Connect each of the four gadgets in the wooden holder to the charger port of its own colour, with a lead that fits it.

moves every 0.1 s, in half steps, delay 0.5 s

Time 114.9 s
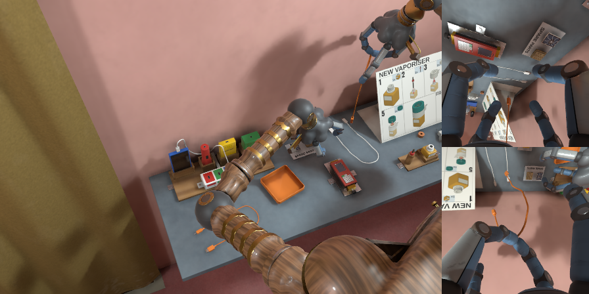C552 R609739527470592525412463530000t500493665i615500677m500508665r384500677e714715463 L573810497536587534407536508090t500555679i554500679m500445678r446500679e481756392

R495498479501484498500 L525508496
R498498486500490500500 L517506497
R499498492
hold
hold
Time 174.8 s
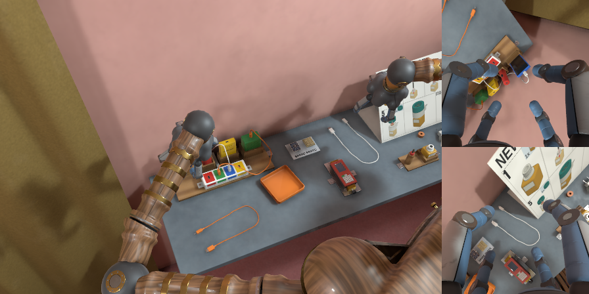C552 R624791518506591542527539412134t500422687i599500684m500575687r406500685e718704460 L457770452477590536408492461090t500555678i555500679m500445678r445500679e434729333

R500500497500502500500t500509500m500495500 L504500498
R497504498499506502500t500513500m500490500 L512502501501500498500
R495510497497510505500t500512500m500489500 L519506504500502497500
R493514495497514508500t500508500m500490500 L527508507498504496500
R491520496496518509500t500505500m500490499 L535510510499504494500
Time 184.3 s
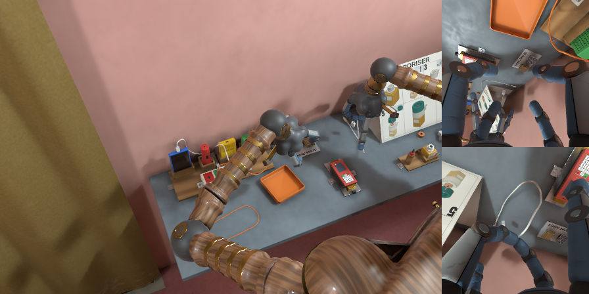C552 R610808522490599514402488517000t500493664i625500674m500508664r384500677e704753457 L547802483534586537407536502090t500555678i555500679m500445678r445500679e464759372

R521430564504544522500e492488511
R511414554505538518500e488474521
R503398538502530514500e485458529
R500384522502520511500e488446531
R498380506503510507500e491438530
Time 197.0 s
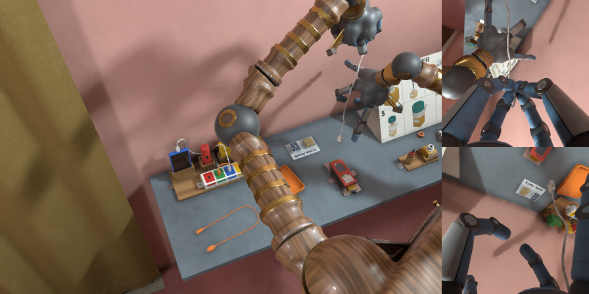C552 R595780511463587534407465489030t500475663i641500662m500525663r357500661e711755450 L589708504534587537406535503002t500510678i514501678m500489678r488501679e497697416

R539596461
R526596469
R519584479
R513562485
R509540487
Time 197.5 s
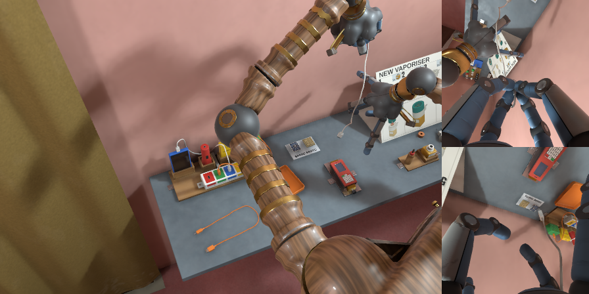C552 R606789501463586534407464489030t500475663i642500661m500525663r354500658e720760436 L589708504534587537406535503002t500510678i514501678m500489678r488501679e497697416

R506518492 L501498496
hold
hold
hold
hold
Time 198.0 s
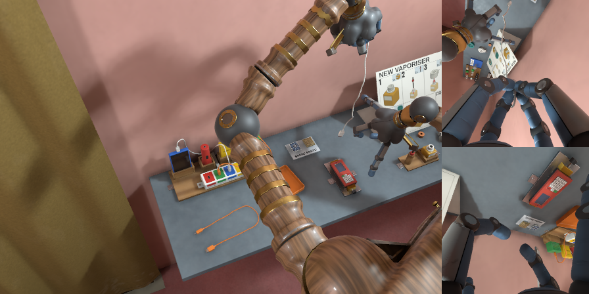C552 R612812495463586534407464488030t500475663i642500661m500525663r354500658e724772416 L589708504534587537406535503002t500510678i514501678m500489678r488501679e497697416

hold
Rt500499501m500501501
Rt500488509i499500501m500512509r506500505
Rt500464518i487500509m500539519r517500513
Rt500434516i476500514m500567516r528500517
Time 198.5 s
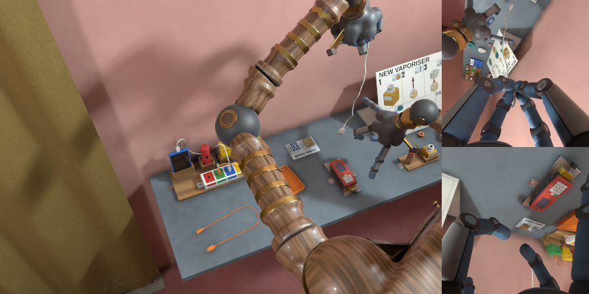C552 R613814494463587534407465489030t500475663i642500661m500525663r354500658e725773414 L589709504534587537406535503002t500510678i514501678m500489678r488501679e497697416

Rt500436506i472500514m500567505r529500515
Rt500456497m500546496
Rt500480496r509500504
Rt500492498m500508498
hold
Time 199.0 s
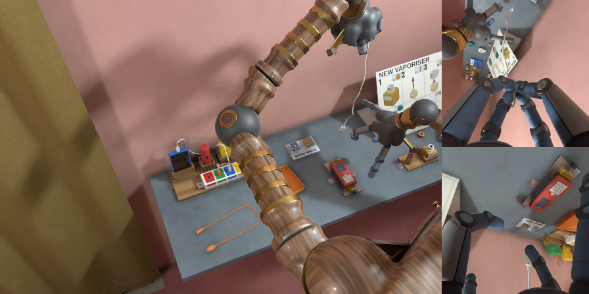C552 R613813494463587534407465489082t500449678i633500668m500551679r365500667e725773414 L589709504534587537406535503002t500510678i514501678m500489678r488501679e497697416

hold
hold
hold
hold
hold
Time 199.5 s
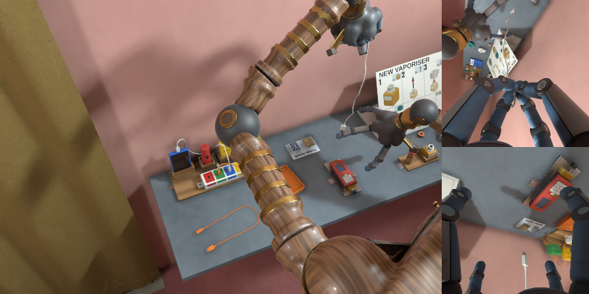C552 R613813494463587534407465489196t500390679i610500679m500610679r390500679e725773415 L589709504534587537406535503002t500510678i514501678m500489678r488501679e497697416

hold
hold
hold
hold
hold
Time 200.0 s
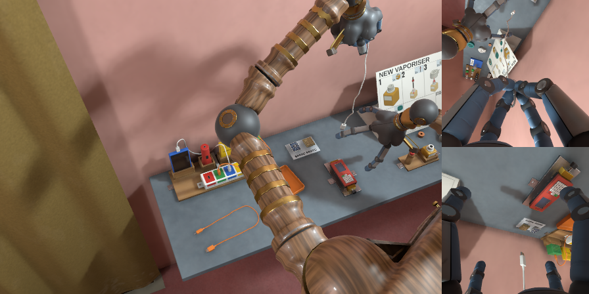C552 R613813494463587534407465489196t500390679i610500679m500610679r390500679e725773415 L589709504534587537406535503002t500510678i514501678m500489678r488501679e497697416

hold
hold
hold
hold
hold
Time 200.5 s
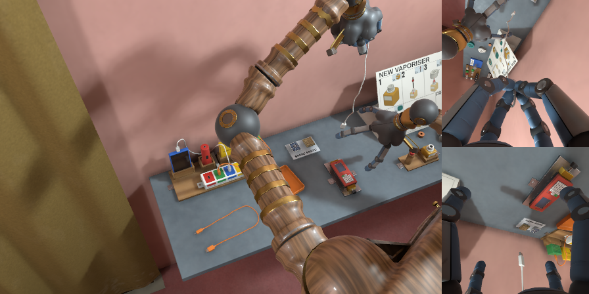C552 R613813494463587534407465489196t500390679i610500679m500610679r390500679e725773415 L589709504534587537406535503002t500510678i514501678m500489678r488501679e497697416

hold
hold
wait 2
R497496500t500505500i496500500m500496500r504500500 L498498496500504500500
R493494503500498500500t500510500i490500500m500491500r509500500 L498498499500510500500
R492494504500496500500t500512500i488500500m500488500r511500500 L496498502500520500500
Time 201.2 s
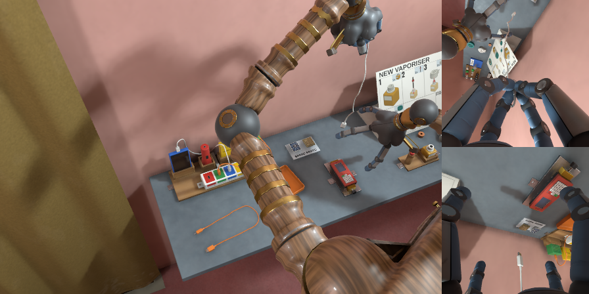C552 R613813494463587534407465489196t500390679i610500679m500610679r390500679e725773415 L589709504534587537406535503002t500510678i514501678m500489678r488501679e497697416

R492494504500496500500t500510500i488500500m500489500r511500500 L495498504500530500500
R490494508500494500500t500506500i488500500m500489500r511500500 L495498507500538500500e515500506
R489492509500494500500t500505500i488500500m500489500r511500500 L497498508500544500500e526494511
R489492509502492501500t500505500i488500500m500489500r511500500 L498498510501548498500e537494516
R487492508502492501500t500507500i488500500m500489500r511500500 L499500512501550498500e545490516
R488490511501490498500t500508500i488500500m500488500r511500500 L500498510500550500500
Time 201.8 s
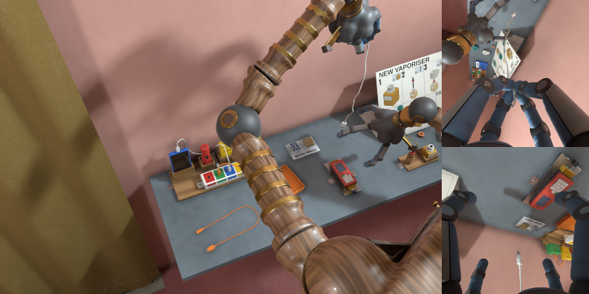C552 R612813496462587533407465487177t500402679i598500679m500599679r401500679e724772416 L589708505537587533407535513002t500510678i514501678m500489678r488501679e498698417

R488490511500490500500t500508500i488500500m500488500r511500500 L501496508502546501500
R488490511500490500500t500509500i488500500m500488500r511500500 L503498507502540501500
R487490508500488500500t500509500i488500500m500488500r511500500 L502498504502534501500
R486490510502488501500t500509500i488500500m500488500r512500500 L502496501500524500500
R484492509502488501500t500509500i488500500m500488500r512500500 L500498497500514500500
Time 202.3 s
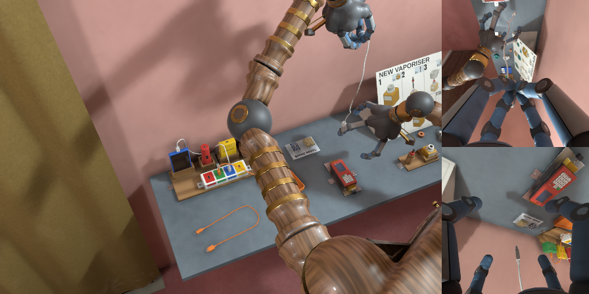C552 R609811499460586530409465480150t500412679i579500679m500581679r418500679e723770421 L589709508549587513423536552002t500510678i514501678m500489678r488501679e505696419

R484492506500488500500t500511500i488500500m500488500r512500500
R485490507500488500500t500512500i488500500m500488500r513500500
R484490506500488500500t500512500i488500500m500487500r513500500
R484492506500490500500t500512500i488500500m500487500r513500500
R485492504502492501500t500513500i487500500m500487500r513500500 L501498496
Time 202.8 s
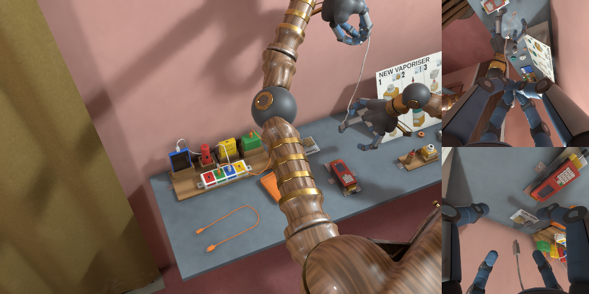C552 R605809503457586526411465470117t500427679i561500679m500563679r436500679e722766428 L590708510550586496443536574002t500510678i514501678m500489678r488501679e519690423

R485490504502492501500t500513500i487500500m500487500r513500500
R486492502500492500500t500513500i494500500m500489500r512500500
R487492501500492500500t500513499i494500499m500494499r507500499
R488494499500494500500t500513499m500496499r505500499
R490494500501496498500t500502499i493500498m500494498r506500498
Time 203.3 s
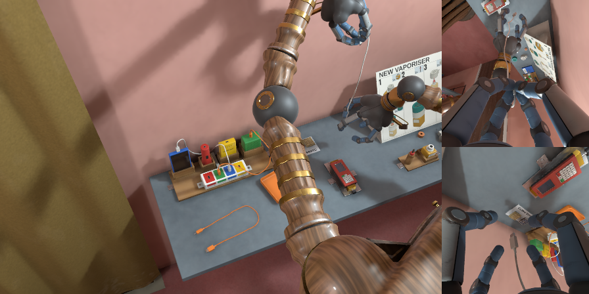C552 R601807505455587521415465461078t500446679i543500679m500544679r455500679e720763435 L589709510550587496444536575002t500510678i514501678m500489678r488501679e520690423

R491496499t500500501i499500500m500499500r501500500
R494496498500498500500t500499500e496492509
R497496498t500505499i497500499m500497499r503500499e498494506
Rt500502500i501500500m500501500r499500500e499498504
Rt500501500i499500500m500499500r502500500
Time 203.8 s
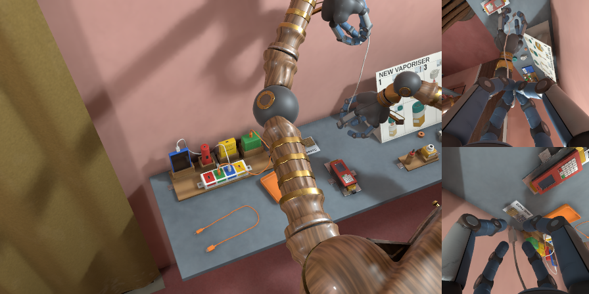C552 R597806506453587518418465455045t500467678i531500679m500531679r469500679e718761439 L590709510550587496444536575002t500510678i514501678m500489678r488501679e520690423

Rt500503499i495500498m500495498r505500498
Rt500501500i501500500m500501500r499500500
Rt500503499i497500499m500497499r503500499
Rt500500501i504500502m500504502r496500502
L497498493
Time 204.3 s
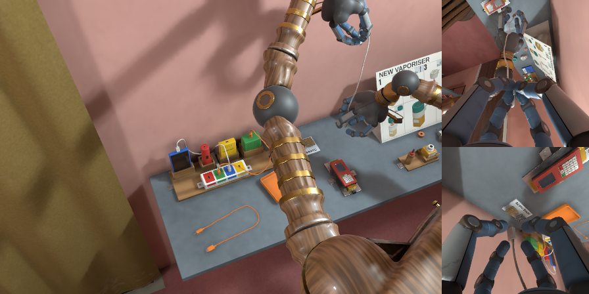C552 R596805507453587517418465454042t500468678i529500678m500529678r471500678e717759440 L590709510550587496444536575002t500510678i514501678m500489678r488501679e520690423

hold
hold
Rr499500500
hold
R500498497506500499500t500505500i495500500m500495500r506500500
R500500500512500496500r506500500
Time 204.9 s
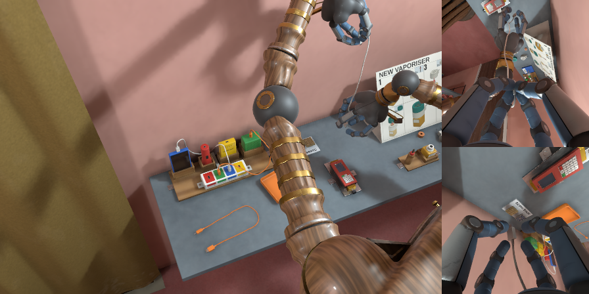C552 R596805507453587517418465454040t500470679i529500679m500529679r471500679e717759441 L590709510550587496444536575002t500510678i514501678m500489678r488501679e520690423

R500500503516500494500t500505500i494500500m500494500r506500500
R499500502516500494500t500505500i494500500m500494500r506500500
R499500502511500495500t500505500i494500500m500494500r506500500
Rt500505500i494500500m500494500r506500500
Rt500505500i494500499m500494499r507500499
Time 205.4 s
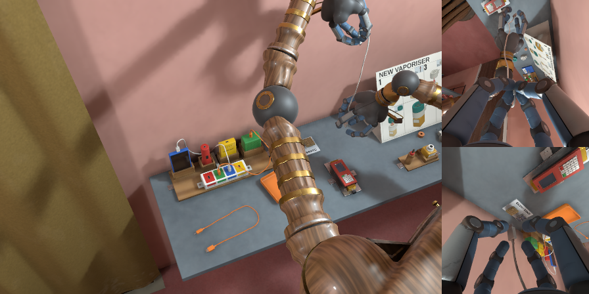C552 R596805507454587518418466454039t500471679i530500679m500530679r470500679e717759440 L589709510550587496444536575002t500510678i514501678m500489678r488501679e520690423

Rt500505500i494500499m500494499r507500499
R501498496502500501500t500505500i494500500m500494500r506500500
Rt500505500i499500500m500495500r501500500
Rt500506500m500495500r500500499
R498496496t500500499m500494499
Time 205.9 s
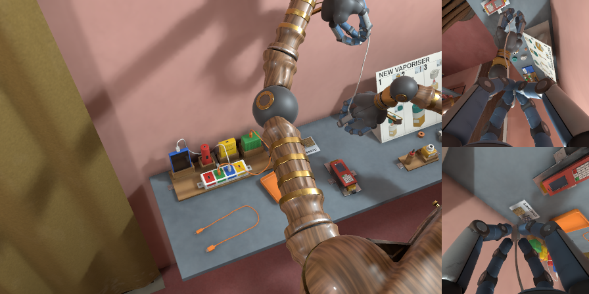C552 R597806508457586527417474451020t500480679i520500679m500520679r481500680e718760440 L589709510550587496444536575002t500510678i514501678m500489678r488501679e520690423

Rt500505497i489499495m500492496r511500495
Rt500514491i477500487m500481487r523500487
Rt500522486i468500479m500472479r532500479
R500498497t500522485i467500477m500471478r532500478
hold
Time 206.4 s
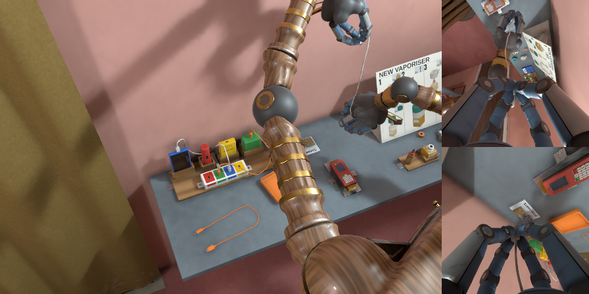C552 R597806508457586528417474450008t500486680i518501680m500513680r484500680e718760439 L589708510550587496444536575002t500510678i514501678m500489678r488501679e520690423

Rt500521486
hold
hold
L484508489500496503500
L464518482498492506500
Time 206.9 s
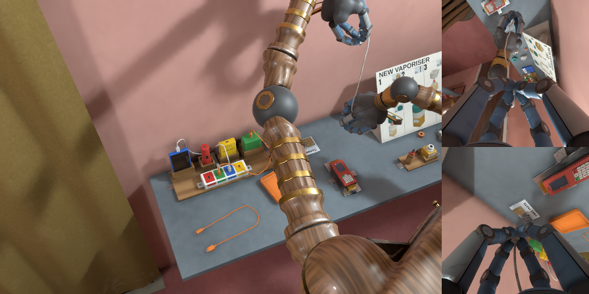C552 R597806508457586528417474450003t500487678i516500679m500510678r486500679e718760439 L589709510550587496444536575002t500510678i514501678m500489678r488501679e520690423

L441530476497486508500e445524488
R495498497 L426540470498480510500e428530484
R481494492498500499500 L414548467496476512500e423536478
R465490488497500498500 L407552465495476514500e425536472
R447488485495502497500 L405554465497474515500e425538467
R430484481493502495500 L406554464498474513500e426536463
R414482477493502493500 L406554464498474513500e429536458
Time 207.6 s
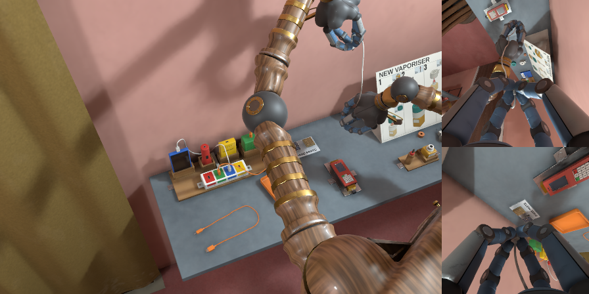C552 R597806508457586528417474450003t500488678i516500679m500510678r486500679e718760439 L582713508546589499438534571002t500510678i514501678m500489678r488501679e511694421

R403480474493502493500 L405554465498474513500e435530457
R399478474493504493500 L406554464499474512500
R400478472490504493500 L406552464499472512500
R400480472490502493500 L406554464501472513500
R402478473493502493500e392474557 L407554465502472511500e444530447
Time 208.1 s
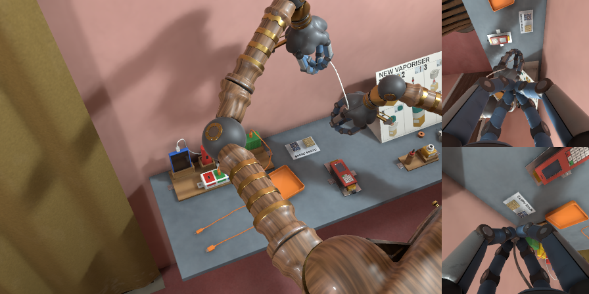C552 R585804505459588525416474452003t500488678i516500679m500510678r486500679e709759449 L557728500534594507419526552002t500510678i514501678m500489678r488501679e486705411

R402478473495502494500e390472550 L407554465503472509500e447528443
R400478472492502494500e388474539 L406554464503472509500
R399484474492504494500e382476530 L406554464505472511500
R399490474492504494500e385478522 L406554464505472511500
R402502476493502495500e389484513 L406554464506472509500
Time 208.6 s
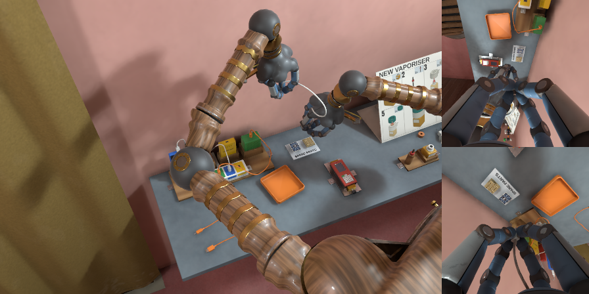C552 R558799499466592518413476457003t500488678i516500679m500510678r486500679e682755467 L530744491520597514405515528002t500510678i514501678m500489678r488501679e468715397

R407512479495502497500e396488503 L406554467508472510500
R421526484495502497500 L408554468509472508500
R438534488497500498500 L410554464509474508500
R448540491498500499500 L409554466509474508500
R455546495 L409554466510472507500
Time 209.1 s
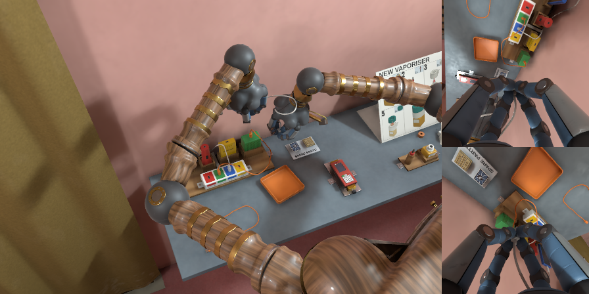C552 R530795492473596511410479461003t500488678i516500679m500510678r486500679e651747478 L503760483506597522400506502002t500510678i514501678m500489678r488501679e453724379

R461552497500502500500 L409556466513472506500
R465554498 L412554468513474506500e490540434
R471556499e466514486 L420548471511476508500
R478556500 L432540475510478507500
R484544501 L452530481508484503500
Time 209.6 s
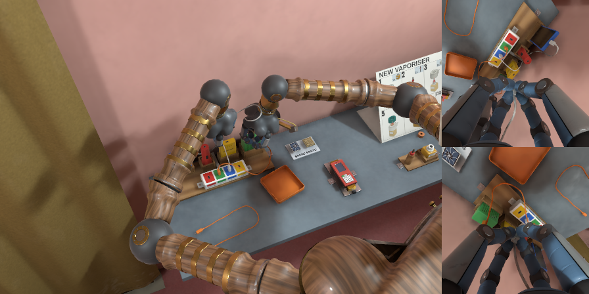C552 R509803488478597506409482463003t500488678i516500679m500510678r486500679e629746477 L476775474492595530403499476002t500510678i514501678m500489678r488501679e445736359

R492530501 L470518487506490502500
R499514502 L486506493
L500500497
hold
hold
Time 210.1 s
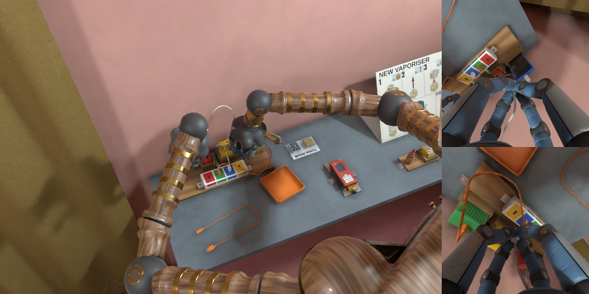C552 R499818488478597506409482464003t500488678i516500679m500510678r486500679e618751473 L451790466479591536412498453002t500510678i514501678m500489678r488501679e442747341

hold
L503498500
L504498501
R506498499 L508498503
hold
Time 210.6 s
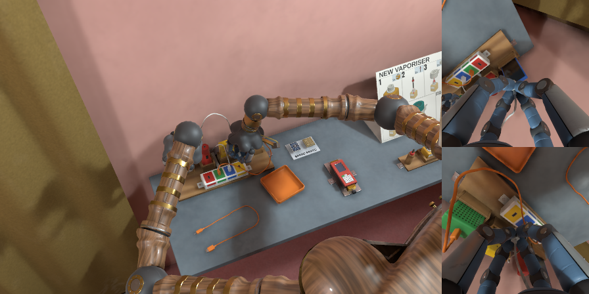C552 R497823488478597506409482464003t500488678i516500679m500510678r486500679e617753471 L446792465477590538414499449002t500510678i514500678m500489678r488501679e442750338

hold
hold
R501512498
R504528498499502502500
R504538498499504502500
R506540499499504502500
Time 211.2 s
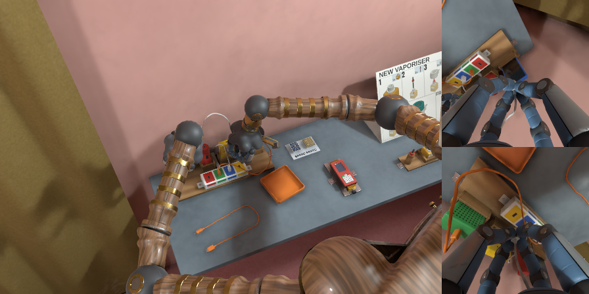C552 R497823488478597507409482464003t500488678i516500679m500510678r486500679e617753472 L447793465477590538414499449002t500510678i514500678m500489678r488501679e442750338

R504532498
R504520498
R503512500e491498499
R503508500
hold
hold
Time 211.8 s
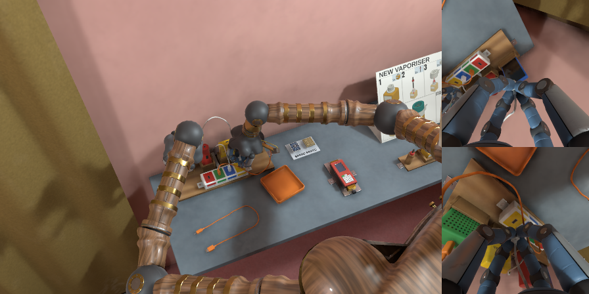C552 R497830488477597506408481466003t500488678i516500679m500510678r486500679e617757469 L447793465477590538414499449002t500510678i514500678m500489678r488501679e442750338

hold
hold
R503500500
R503504500
R503506500
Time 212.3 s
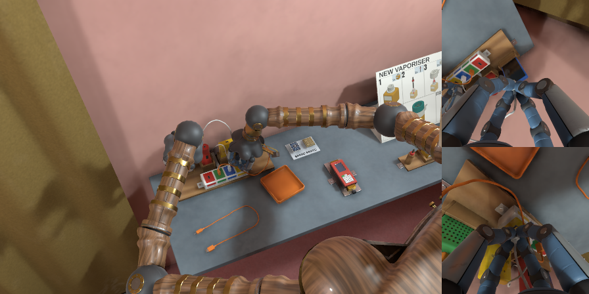C552 R497834488477597506408480466003t500488678i516500679m500510678r486500679e617758469 L447793465477590538414499449002t500510678i514500678m500489678r488501679e442750338

R504506498
R506508499
R504510501
R504510498
R504512498
R504516498
R504518498
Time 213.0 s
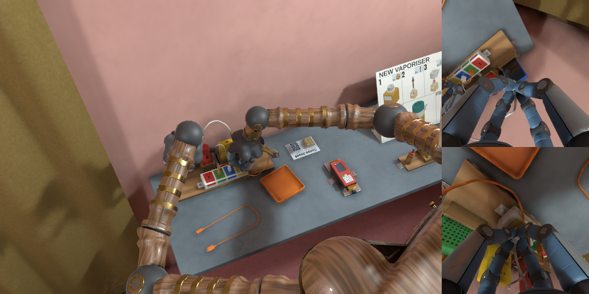C552 R497836488477597506408480466003t500488678i516500679m500510678r486500679e617759468 L447793465477590538414499449002t500510678i514500678m500489678r488501679e442750338

R504520498
R504520498
R506520499
R506524499
R506526499
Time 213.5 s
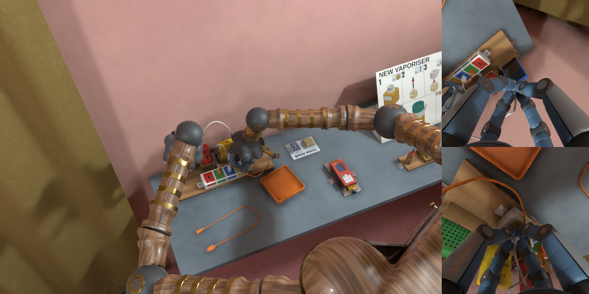C552 R497837488477597506408480466003t500488678i515500679m500510678r486500678e617759468 L447792465477590538414499449002t500510678i514500678m500489678r488501679e442750338

hold
R503500500
hold
hold
hold
